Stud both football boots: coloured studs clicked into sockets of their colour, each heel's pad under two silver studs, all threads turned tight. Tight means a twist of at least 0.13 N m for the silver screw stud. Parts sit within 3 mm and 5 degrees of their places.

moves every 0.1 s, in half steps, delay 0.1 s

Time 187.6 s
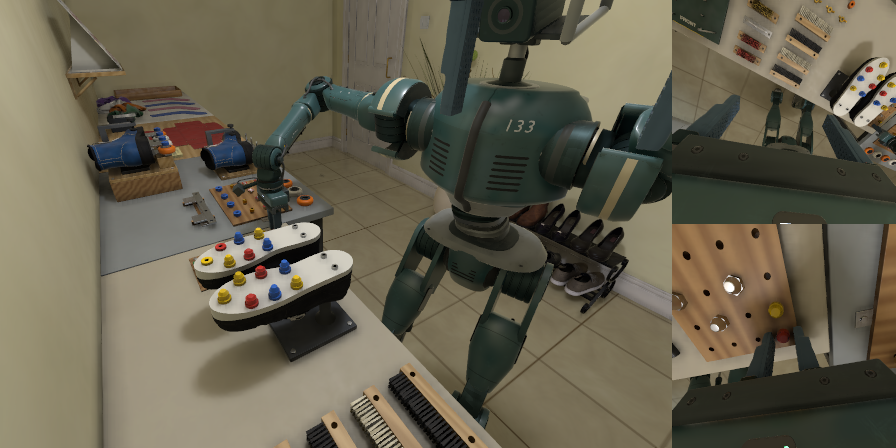C531 R456625450500600500447500585026e488541512 L533511308500600500426500568110e601481330

R500500500
hold
R500500500500500500474
hold
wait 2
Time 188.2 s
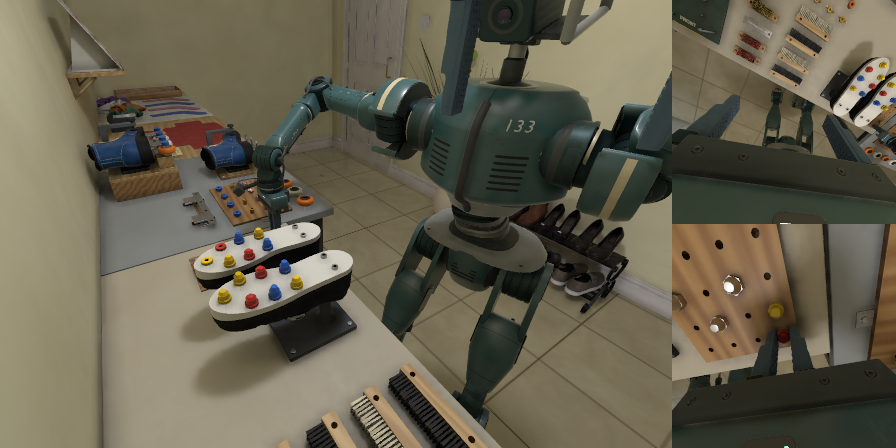C531 R456625450500600500447500585016e488541512 L533511308500600500426500568110e601481330

R500496500
R500476500
R499452496
R496434478
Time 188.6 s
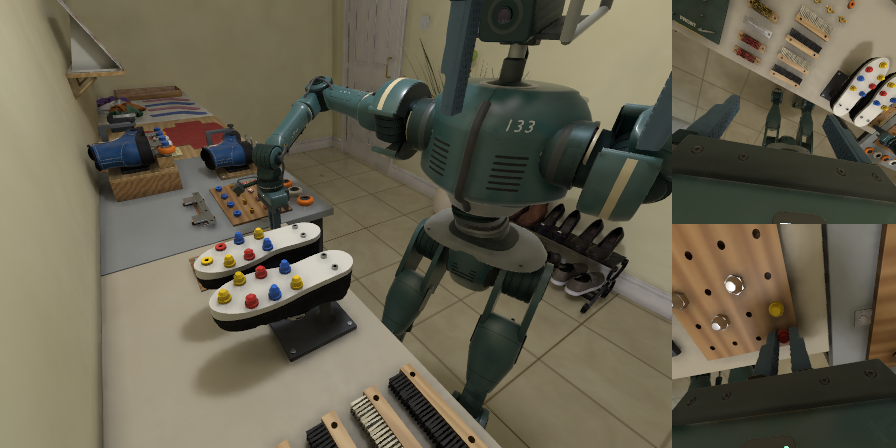C531 R456621450500600500447500585015e489541513 L533511308500600500426500568110e600481330

R491424459
R488428441500498500500
R486434428
R484438422
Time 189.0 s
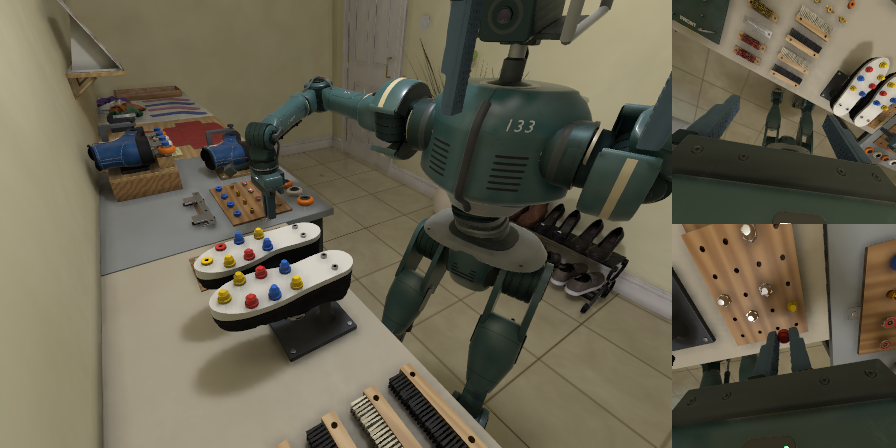C531 R454607442500600500447500585015e485542510 L533511308500600500426500568110e601481330

R483440418
R483444415
R482448416e443496425
R482450413e447486420 Le503492498
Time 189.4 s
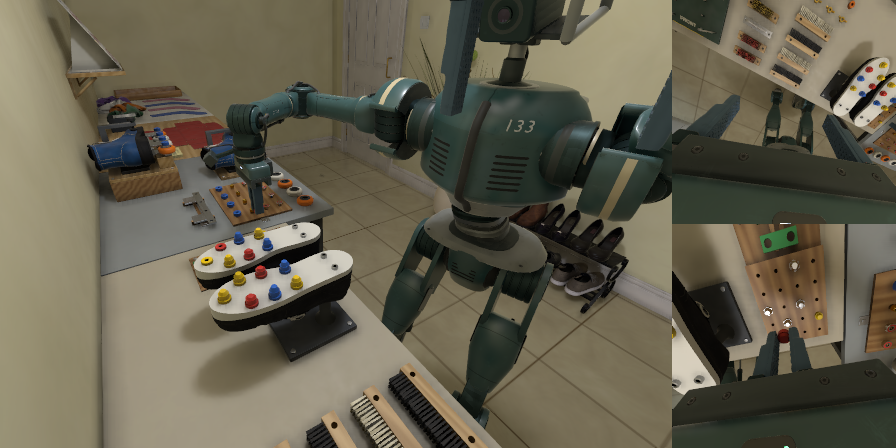C531 R450592421500600500447500585015e469543492 L533511308500600500426500568110e601480330

R482454413
R481458412
R480464407
R481474409
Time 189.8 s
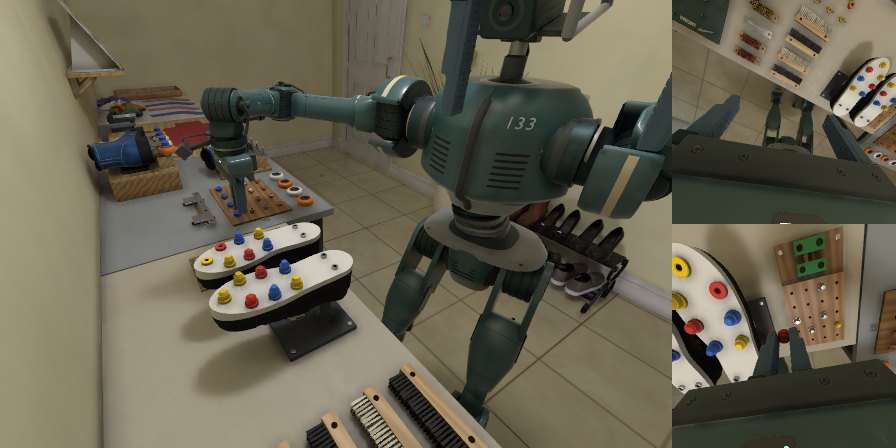C531 R446582402500600500447500585015e459541472 L533511308500600500426500568110e601480330

R482484416
R485502434e489490436
R491518454
R495522476
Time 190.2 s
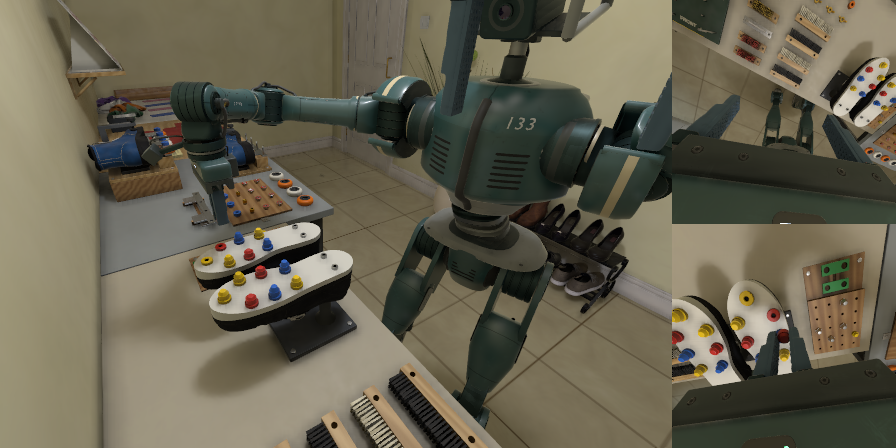C531 R443580385500600500447500585015e456539457 L533512308500600500426500568110e601481330

R498518491
R499510498
R500504500
hold
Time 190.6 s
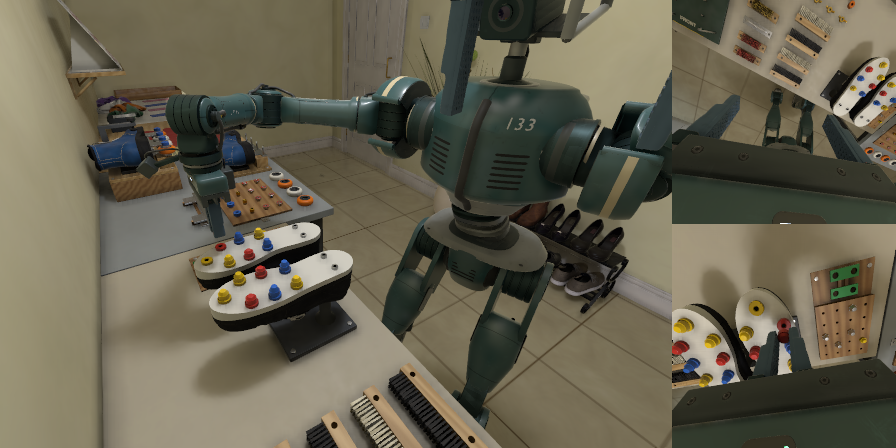C531 R442583383500600500447500585015e456540456 L533511308500600500426500568110e601480330

hold
R500514500
R500528500
R500528500
